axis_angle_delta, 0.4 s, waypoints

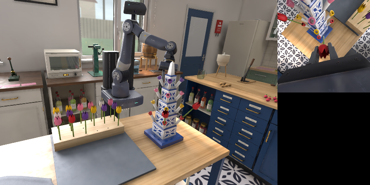R 487 107 284, 35 -35 -87, -55 -83 12, 29. Base. Camera 1230 -529 553, -81 49 -34, 50 86 5

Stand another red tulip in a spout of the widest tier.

position: 1.1 2.9 -1.5; rotation: -0.38 -0.87 0.31 2.0; gripper: 2.8
base: 0.0 0.0 0.0
